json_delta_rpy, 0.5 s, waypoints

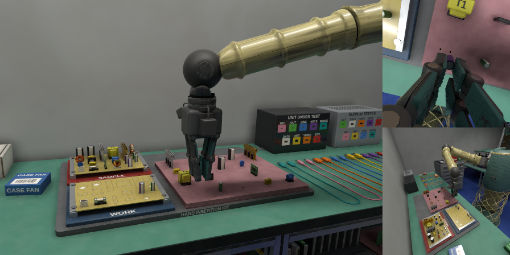R 694 -162 95, 0 -1 -100, -25 -97 1, 11. Camera 144 251 359, 80 -56 -23, -57 -82 3

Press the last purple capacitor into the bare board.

{"arm": {"position": {"x": 27.5, "y": 114.7, "z": -4.3}, "rotation": {"roll": 0.4, "pitch": -0.3, "yaw": 0.0}, "grip": 0.00}}
